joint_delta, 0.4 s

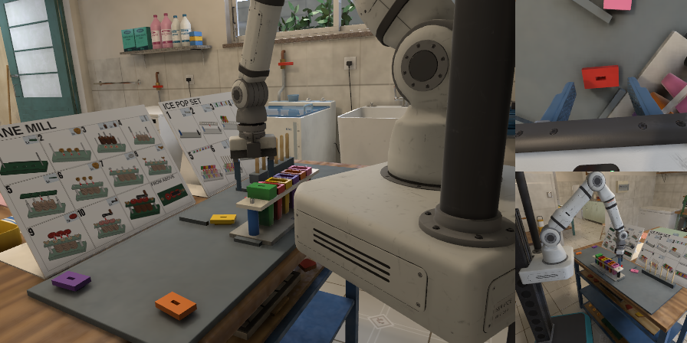R joints -7 41 117 0 22 34, 521 55 885, 1 0 -100, -45 -89 0, 68. Torso joints 589. Base. Camera -287 516 1171, 83 -49 -26, -52 -86 -5

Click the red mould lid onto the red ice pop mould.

R498512499499489503500 B500500500
